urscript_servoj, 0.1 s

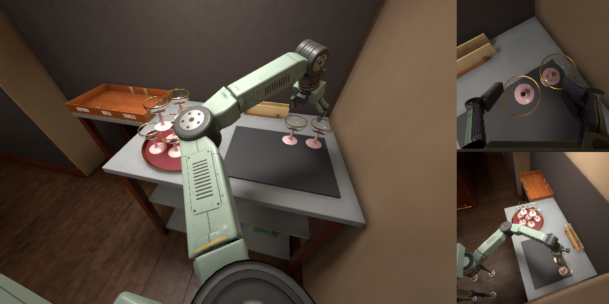R joints -40 100 72 83 91 79 -18, 891 -73 170, 45 -23 -86, -46 -89 0, 102. Torso joints 574. Camera 234 27 508, 68 24 -69, 33 -94 0
servoj([-0.7020, 1.7414, 1.2644, 1.4472, 1.5928, 1.3849, -0.3059])
rq_move(39)
set_torso([0.574])

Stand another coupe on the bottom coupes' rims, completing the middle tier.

servoj([-0.6032, 1.7243, 1.2793, 1.3857, 1.6079, 1.3695, -0.2664])
set_torso([0.575])
